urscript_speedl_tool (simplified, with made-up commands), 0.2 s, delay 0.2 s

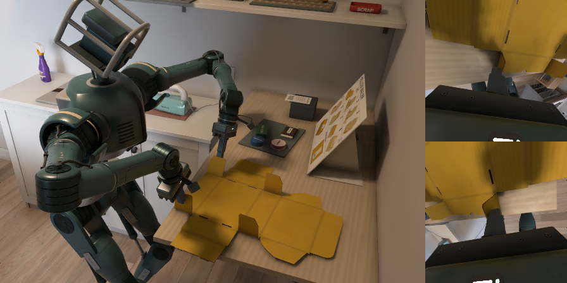R -75 746 925, 17 93 32, -42 36 -83, 0. L 47 745 1169, -18 93 -32, -42 -36 -83, 0. Base. Camera 1726, 1 51 86, 100 -3 0

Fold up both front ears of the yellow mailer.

right: speedl(in_tool([0.000, -0.080, 0.093, 0.00, 0.00, 0.00]), a=5)
right: rq_move(255)
left: speedl(in_tool([0.001, 0.076, 0.093, 0.00, 0.00, 0.00]), a=5)
left: rq_move(252)
set_base([0.000, 0.000, 0.00])
